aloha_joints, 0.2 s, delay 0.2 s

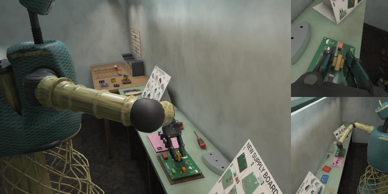R joints 87 45 69 116 63 107 157, 642 -286 90, 7 -62 -78, -99 -11 0, 31. Torso joints 725. Camera 343 -1323 778, 14 93 -34, 98 -18 -7
[1.518, 0.779, 1.207, 2.017, 1.093, 1.859, 2.748, 0.28, 0.725]

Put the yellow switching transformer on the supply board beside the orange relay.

[1.498, 0.783, 1.203, 1.991, 1.098, 1.850, 2.781, 0.18, 0.725]
